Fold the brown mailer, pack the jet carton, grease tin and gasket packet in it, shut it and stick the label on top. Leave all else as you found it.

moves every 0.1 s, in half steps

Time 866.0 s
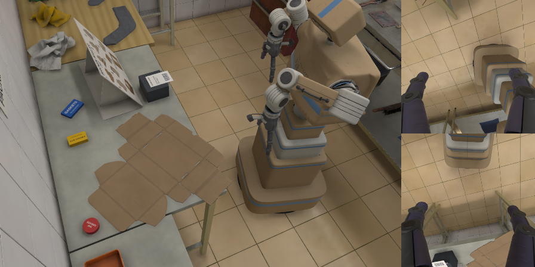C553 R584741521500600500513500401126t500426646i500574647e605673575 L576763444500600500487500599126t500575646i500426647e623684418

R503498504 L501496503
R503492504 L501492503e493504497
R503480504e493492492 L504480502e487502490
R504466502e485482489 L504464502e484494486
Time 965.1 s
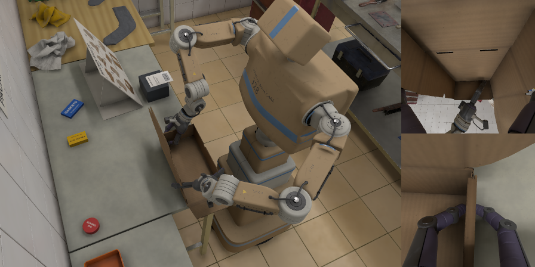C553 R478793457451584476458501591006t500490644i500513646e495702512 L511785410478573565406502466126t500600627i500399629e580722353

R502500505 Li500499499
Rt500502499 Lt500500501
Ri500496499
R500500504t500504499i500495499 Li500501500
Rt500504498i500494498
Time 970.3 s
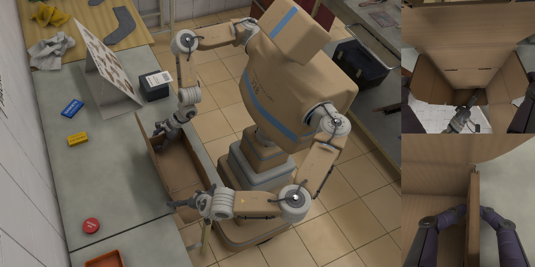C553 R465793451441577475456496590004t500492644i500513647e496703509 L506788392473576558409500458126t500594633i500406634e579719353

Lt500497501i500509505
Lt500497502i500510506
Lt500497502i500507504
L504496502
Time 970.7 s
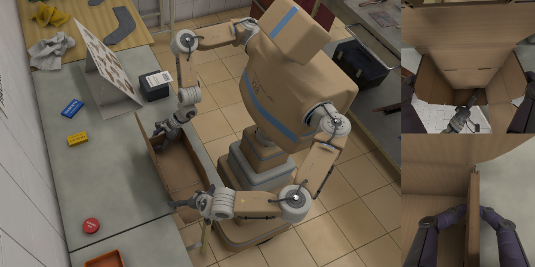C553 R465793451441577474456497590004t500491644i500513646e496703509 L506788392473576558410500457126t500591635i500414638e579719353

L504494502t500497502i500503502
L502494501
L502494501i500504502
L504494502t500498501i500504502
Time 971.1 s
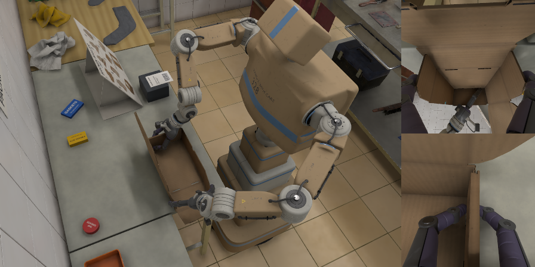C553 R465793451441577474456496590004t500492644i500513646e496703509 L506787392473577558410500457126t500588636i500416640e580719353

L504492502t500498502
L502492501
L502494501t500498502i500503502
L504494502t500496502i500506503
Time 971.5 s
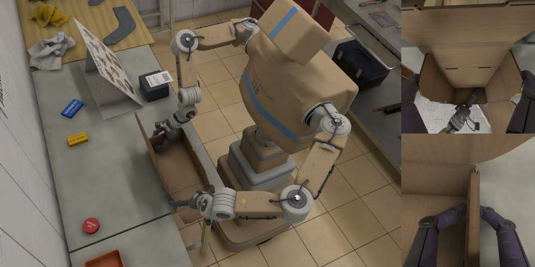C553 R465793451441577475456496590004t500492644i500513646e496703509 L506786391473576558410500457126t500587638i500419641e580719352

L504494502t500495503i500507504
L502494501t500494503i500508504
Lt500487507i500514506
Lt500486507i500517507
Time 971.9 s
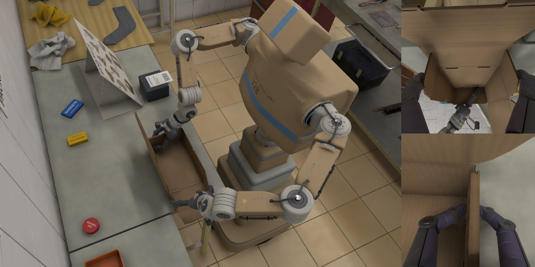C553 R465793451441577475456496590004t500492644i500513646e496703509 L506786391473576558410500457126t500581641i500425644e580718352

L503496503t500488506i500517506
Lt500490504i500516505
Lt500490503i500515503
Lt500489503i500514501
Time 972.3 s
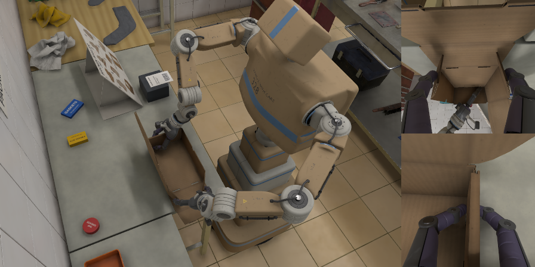C553 R465793451441577475456496590004t500492644i500513646e496703509 L507785391473576558410500457111t500568648i500441651e580718352

Lt500491502i500511500
Lt500492501i500509499
Lt500496499i500503498
Lt500499498i500499498
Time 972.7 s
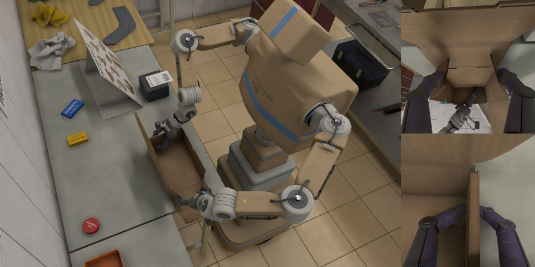C553 R465793451441577474456497590004t500491644i500512646e496703509 L507786391473576558410500457090t500558650i500452650e580718352

Lt500499498i500497498
Lt500499500i500499500
Lt500499501i500502501
Lt500502502i500501502
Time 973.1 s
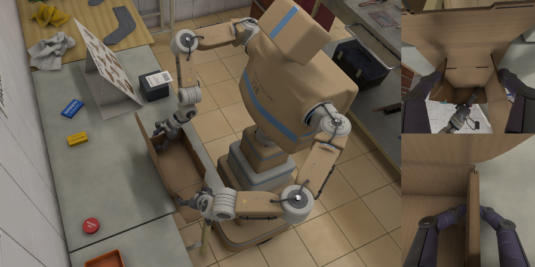C553 R465793451441577474456497590004t500491644i500512646e496703509 L507786391473577558410500457094t500559648i500449649e580718352

Lt500503501i500500501
hold
hold
Li500500501
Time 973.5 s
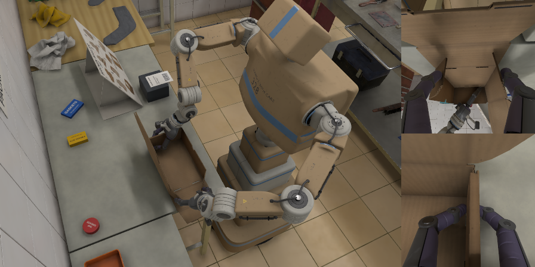C553 R465793451441577474456497590004t500491644i500512646e496703509 L507786391473576558410500457098t500562649i500448650e580718352

hold
Li500501501
hold
Lt500496498i500494498
Lt500490499i500503499
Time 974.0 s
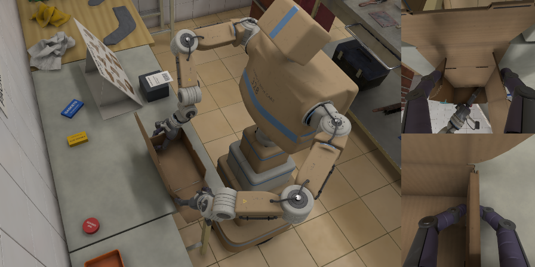C553 R465793451441577474456497590004t500491644i500512646e496703509 L507786391473576558409500457099t500561649i500446651e580718352

Rt500507497i500488495 Lt500486499i500513499
Lt500492500
hold
R501498503 Lt500496499i500504498
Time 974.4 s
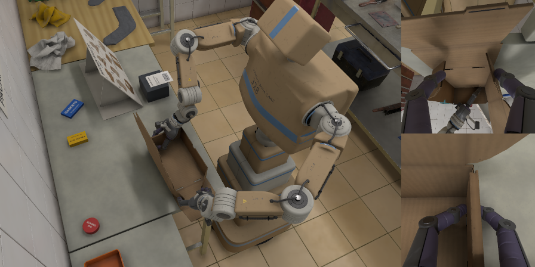C553 R465793451441577474456497590004t500492644i500513647e496703509 L507786391473576558409500457079t500551648i500455650e580718352

Lt500497499i500500498
Lt500502499i500494498
Lt500508499i500487499
Lt500509499i500487499
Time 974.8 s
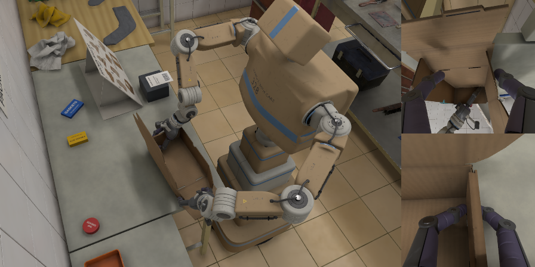C553 R465794451441576474456497590004t500492644i500513647e496704509 L507786391473576558410500457085t500552647i500451648e580718352

hold
hold
hold
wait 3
L500496504t500495500i500503500
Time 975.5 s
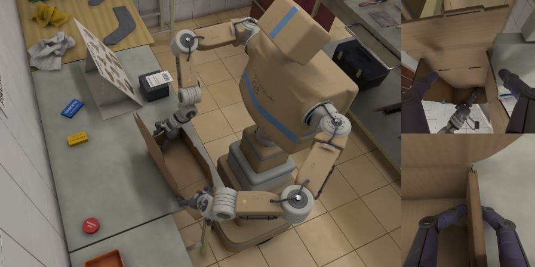C553 R465794451441576474456497590004t500492644i500513647e496704509 L507786391473576558410500457099t500558646i500443647e580718352

Lt500490501i500509501
L502496505t500496500i500504500
L502496505
L501498507t500497500i500506500
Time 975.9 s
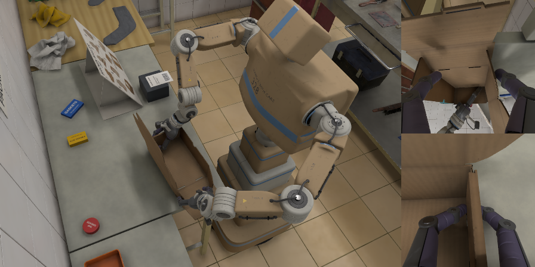C553 R465794451441576474456497590004t500492644i500513647e496704509 L506785391473576558409500457087t500551646i500448647e580718352

L499498506t500499500i500502500
L499496506498500499500t500499500i500504500
L501496507t500498500
L500498509t500497500i500503500
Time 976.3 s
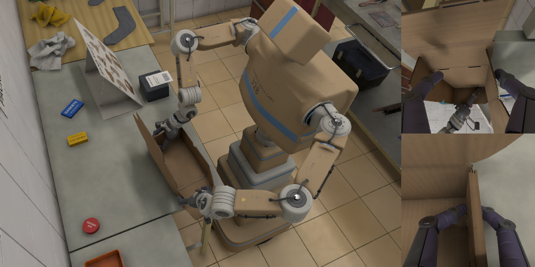C553 R465794451441576474456497590004t500492644i500513647e496704509 L506785392473577558409500457083t500551646i500452647e580718353

L499498508t500496500i500503500
L499498508t500496500i500504500
L500496509
L500496511497500501500t500498500i500504500
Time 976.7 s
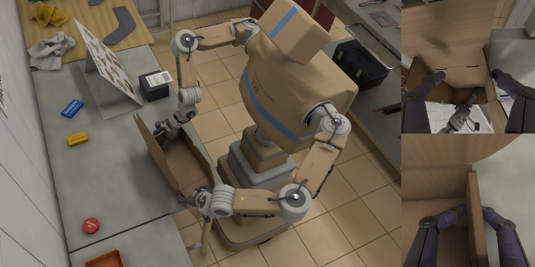C553 R465794451441576474456497590004t500492644i500513647e496704509 L505786393473577558410500457075t500546646i500455647e579718353

L497498512t500498500
L495498515498500499500t500497500i500504500
L495496522496500498500t500497500i500505500
L491496531495500498500t500496500
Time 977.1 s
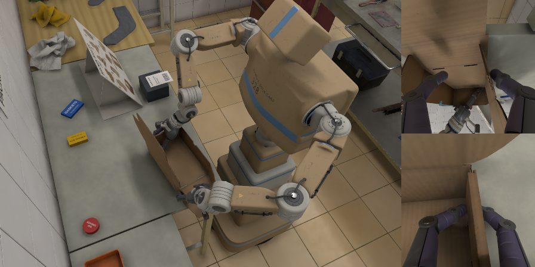C553 R465794451441576474456497590004t500492644i500513647e496704509 L504786395473578557410500457069t500544646i500459647e577718354

L485496537493500497500t500495500
L485496539491500496500t500498499i500503499
L485496537489500495500t500495499i500509498
Rt500509496i500484493 L487496534489500495500t500497500i500507499
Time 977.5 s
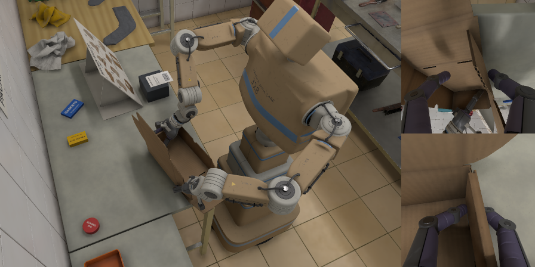C553 R465793451441576474456497590004t500492643i500513647e496703509 L501786404476582551410500457059t500540646i500465646e571717359

Rt500506498i500487495 L487496534489500495500t500499500i500501500
Rt500508497i500483493 L489496534487500494500t500505500i500490501
Rt500510496i500480491 L489496534485502493500t500505500i500488501
Rt500512494i500477489 L488496536485502493500t500505500i500488500
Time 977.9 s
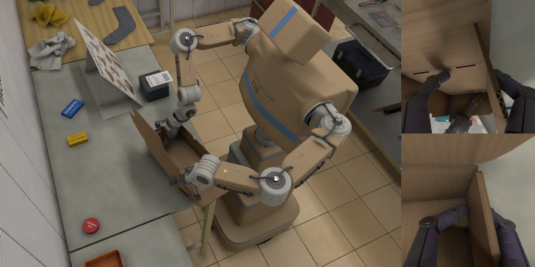C553 R465793451441576473455498589004t500492644i500513647e495703511 L498786409478587545410500457065t500545646i500463647e564715365

Rt500514493i500475487 L490496537485502493500t500502500i500492500
Rt500515492i500472485 L489496539487504494500i500493500
Ri500469482 L491500540487504494500i500492501
L494502537t500501501i500486501
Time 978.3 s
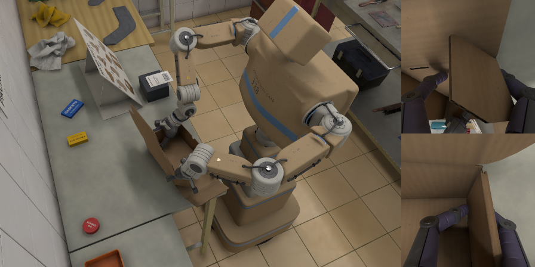C553 R465793452442576472455498589003t500494643i500514647e495703512 L495785413481590539411501454078t500553645i500459645e560712372

L499502526i500484501
L509500509493510501500t500498501i500483501
L523496482495512502500t500497501i500483500
L532492457497510503500t500497501i500485500
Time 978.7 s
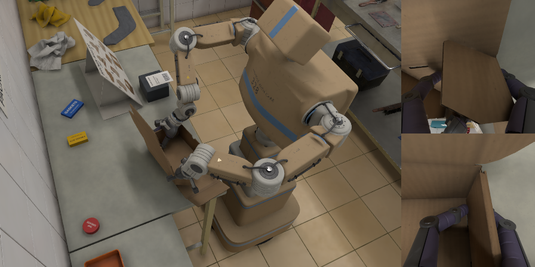C553 R465793451442576472455499589002t500494643i500513647e495703512 L496784412481590540411501455089t500553646i500448647e561713369

R503500497505504504500 L534488439498506504500t500497500i500490499
R503500499 L534482434500506504500i500509500
L532480438499508506500t500500499i500512500
Rt500513494i500473486 L526476446494512508500t500502499i500513500
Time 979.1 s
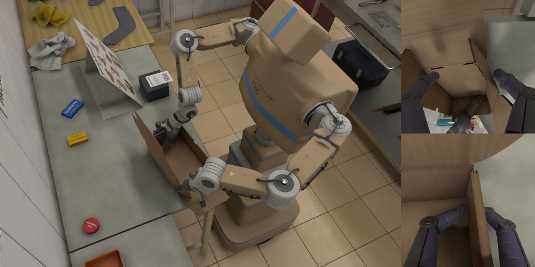C553 R465793451441576474456497590002t500493643i500513646e496704509 L503782398479589541409498459086t500550646i500447646e571711359

Rt500515492i500471484 L518470460487518514500t500504500i500513500
L513468466482524516500i500513500
Rt500516491 L509466469481526518500i500512500e517466486
L509464469481526518500t500501500i500512500
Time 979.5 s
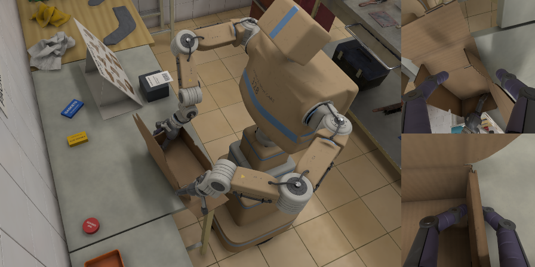C553 R465793451440576474456496590003t500493644i500512646e496704509 L506775389475590535405483475076t500554646i500462646e577705354

L511466470481526518500t500494500i500503500
L509466469481526518500t500487500i500508499
L509466469483526519500t500487500i500504500
L510470472483524519500t500488500
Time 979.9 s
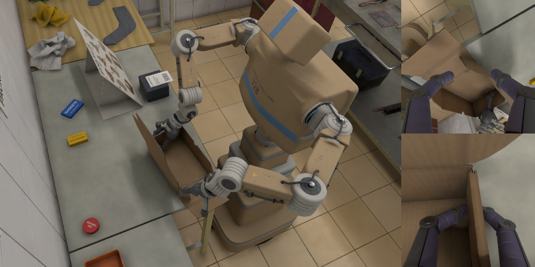C553 R465793451440576474456496590003t500493643i500513646e496704509 L507769382469591528405469495060t500545646i500469646e583700351

L510474474480524520500t500488500
L511482476481526518500t500499500i500502500
L512492479481526518500t500495499i500510498
L511500481481526518500t500495499i500500501
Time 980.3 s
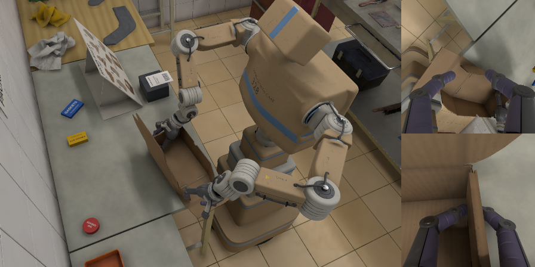C553 R465793451440576474456496590003t500493643i500513646e496704509 L510765375460589522413456522046t500535646i500473646e590699347

L509504484483526519500i500504499
L508508486482526520500t500497500i500495501
L511510485480526520500
L511510485481524518500
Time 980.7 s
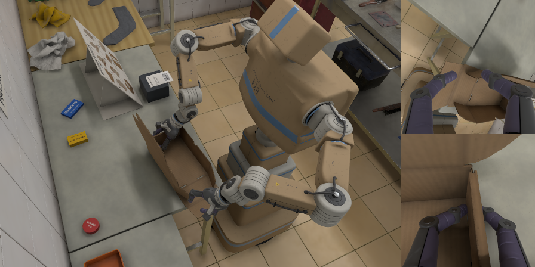C553 R465793451440576474456496590003t500493643i500513646e496704509 L511767371451585518427449545041t500530646i500473646e598701344

L509508484483524519500
L509508484483526519500
L509508484480526520500
L509508484480526520500
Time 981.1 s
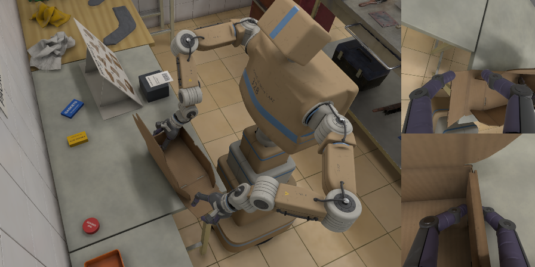C553 R465793451440576474456496590003t500493643i500513646e496704509 L513769367443580517445447565042t500529646i500471647e605705342

L510508487484524517500
L509506489486520516500
L506504492491514511500
L504502495493508506500
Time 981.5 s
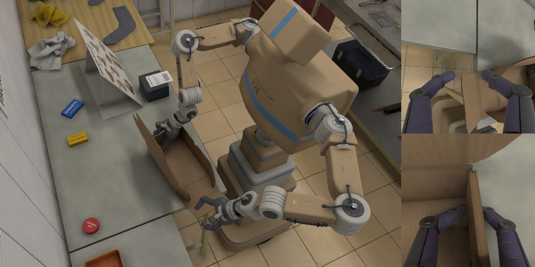C553 R465793451440576474456496590003t500493643i500513646e496704509 L514771363437576518461450577042t500529646i500471647e612708341

L502498501497504503500
Rt500517491i500472485
hold
hold
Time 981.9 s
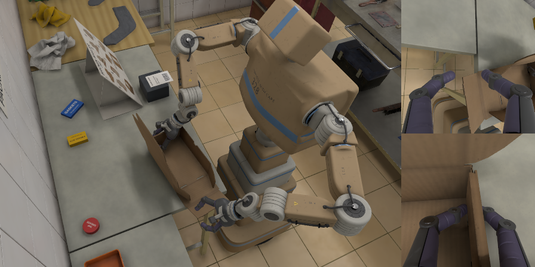C553 R465793451440576474456496590003t500493643i500513646e496704509 L514771363436575518463450579042t500529646i500471647e612708340

R501498503502500496500t500514492i500475487 L502496505503496499500t500512500i500488500
R501498503503500493500t500513493i500477489 L503496508504494495500t500524500i500476500
R501498503503500493500t500512494i500479490 L504494511507490494500t500534500i500466500
R501496503505500494500t500511494i500480491 L502492514510486492500t500533500i500466499
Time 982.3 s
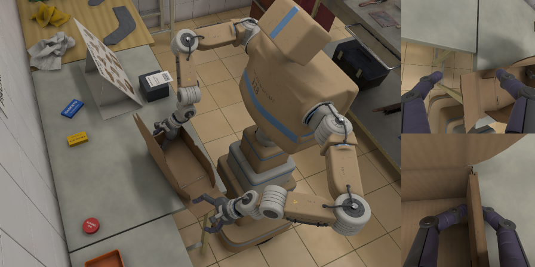C553 R465793451444579476456496590003t500493644i500513646e496703509 L515771365438576517457448574099t500559647i500444648e612708341

Rt500510495i500481492 L505492518514482489500t500523499i500475498
Rt500508496i500485494 L506492520514480489500t500511499
Rt500507497i500487495 L506490520514480489500t500504499
Rt500506497i500489496 L506490520515480487500
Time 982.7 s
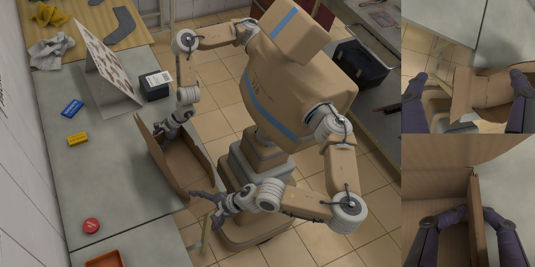C553 R465793451445580477456495590004t500492644i500513647e496703509 L516770368442580517442445560126t500576645i500425646e609706341

Rt500503499i500494498 L506492520516480488500
L506492520516480488500
L506492520515480487500
L506492520515480487500e480488504
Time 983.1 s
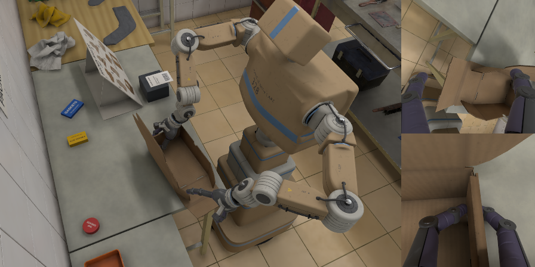C553 R465793451445580477456495590005t500492644i500514647e496703509 L517769372447583518428445543126t500576645i500425646e606705342

L506492520515480487500e483484503
L506492520515480487500e483488503
L507492519515480487500e483498503
L506492520516482489500e484496506
